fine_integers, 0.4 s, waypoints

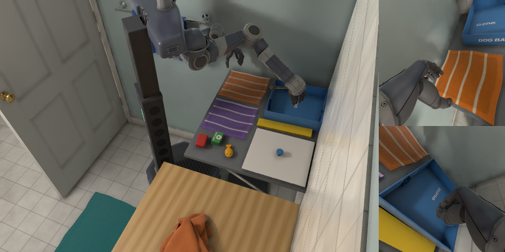R 554 -338 125, 14 -11 -98, 60 80 0, 0, tips 15 41 124, 21 51 126, 4 50 125, -12 51 121, -27 53 109. L 416 67 139, -10 -14 -98, -99 0 10, 66, tips 15 -6 125, 21 -87 126, 4 -88 125, -12 -88 122, -27 -90 109. Base. Camera -291 -1295 1275, 19 65 -73, 93 -35 -7
55386,-33768,12516,9372,28251,-858,0,1474,4079,12408,2095,5105,12580,384,5023,12526,-1222,5116,12111,-2716,5258,10940,41598,6681,13876,21056,-20889,402,6602,1495,-650,12454,2097,-8744,12569,414,-8760,12535,-1238,-8809,12164,-2732,-8956,10909,0,0,0

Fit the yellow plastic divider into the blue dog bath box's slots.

51003,-38130,11494,10138,28832,-472,5969,1467,740,12387,2138,8449,12553,374,8152,12542,-1206,8696,12181,-2836,8683,10966,41620,6696,13844,21015,-20934,433,6625,1508,-620,12453,2094,-8761,12568,411,-8743,12533,-1243,-8868,12161,-2759,-9017,10902,66,-1,7
